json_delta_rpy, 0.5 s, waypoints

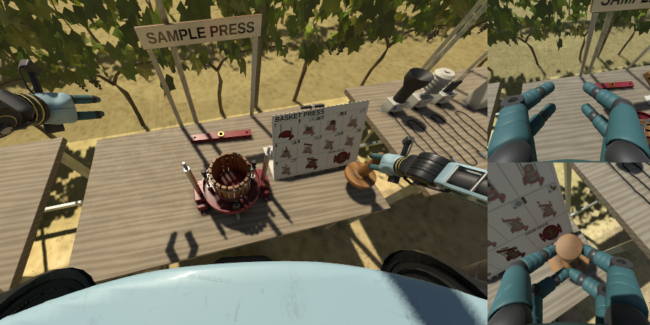R 440 -510 207, 55 -21 -81, -35 -94 0, 29, tips 18 -22 130, 19 23 131, -19 6 126, -19 -6 126. L 522 398 435, 77 1 -64, 0 -100 0, 40, tips 19 28 131, 19 -28 131, -19 -28 131, -19 28 131. Base. Camera 121 -5 779, 52 -2 -86, -5 -100 0

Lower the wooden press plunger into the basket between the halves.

{"right": {"position": {"x": -10.2, "y": 47.4, "z": 157.3}, "rotation": {"roll": 0.3, "pitch": 0.2, "yaw": 6.4}, "grip": 0.12, "thumb": {"thumb_x": -0.1, "thumb_y": 15.4, "thumb_z": -4.9}, "index": {"index_x": 0.0, "index_y": -25.6, "index_z": -9.9}, "middle": {"middle_x": 0.0, "middle_y": -6.4, "middle_z": -3.5}, "ring": {"ring_x": 0.0, "ring_y": 5.3, "ring_z": -3.0}}, "left": {"position": {"x": -0.8, "y": 1.1, "z": -0.1}, "rotation": {"roll": -0.2, "pitch": 0.0, "yaw": -0.2}, "thumb": {"thumb_x": 0.0, "thumb_y": -0.6, "thumb_z": -0.1}, "index": {"index_x": 0.0, "index_y": 0.7, "index_z": -0.1}, "middle": {"middle_x": 0.0, "middle_y": -0.2, "middle_z": 0.0}, "ring": {"ring_x": 0.0, "ring_y": 0.3, "ring_z": 0.0}}, "base": {"forward": 0.0, "left": 0.1, "turn_left": 0.0}}
